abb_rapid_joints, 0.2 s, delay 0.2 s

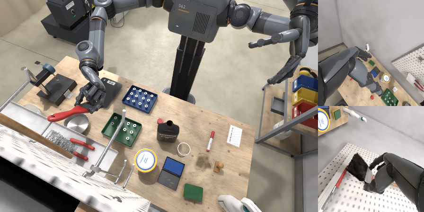R joints 66 63 -67 80 6 8 7, 802 -184 444, 97 0 -25, 4 99 15, 29, tips 16 14 124, 26 73 125, 6 45 63, -14 43 57. L joints 39 91 8 121 89 -92 125, 530 301 619, 49 -63 -60, -51 -77 39, 96, tips 17 13 122, 29 -106 123, 6 -107 125, -18 -107 121. Torso joints 843. Camera 964 148 943, -47 -17 -87, -40 92 4
T_ROB_R: MoveAbsJ [65.5,63.3,-67.3,79.5,5.9,7.6,6.9], vmax, fine, tool0;
T_ROB_R: g_MoveTo 28.9;
T_ROB_R: Set_thumb [15.5,13.7,123.6];
T_ROB_R: Set_index [25.9,73.2,124.9];
T_ROB_R: Set_middle [5.6,45.0,63.1];
T_ROB_R: Set_ring [-13.6,43.0,56.5];
T_ROB_L: MoveAbsJ [38.9,91.1,7.9,121.1,89.3,-91.7,124.7], vmax, fine, tool0;
T_ROB_L: g_MoveTo 96.0;
T_ROB_L: Set_thumb [16.8,12.6,122.0];
T_ROB_L: Set_index [29.1,-105.9,123.5];
T_ROB_L: Set_middle [5.6,-106.9,124.6];
T_ROB_L: Set_ring [-18.0,-107.0,121.0];
Set_torso [843.5];

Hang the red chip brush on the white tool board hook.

T_ROB_R: MoveAbsJ [58.7,54.1,-58.1,71.2,3.7,10.5,-2.8], vmax, fine, tool0;
T_ROB_R: g_MoveTo 13.7;
T_ROB_R: Set_thumb [24.0,52.8,112.5];
T_ROB_R: Set_index [22.9,36.3,110.0];
T_ROB_R: Set_middle [5.6,44.8,63.7];
T_ROB_R: Set_ring [-13.5,43.1,56.5];
T_ROB_L: MoveAbsJ [39.2,91.1,7.6,121.0,89.2,-91.6,124.8], vmax, fine, tool0;
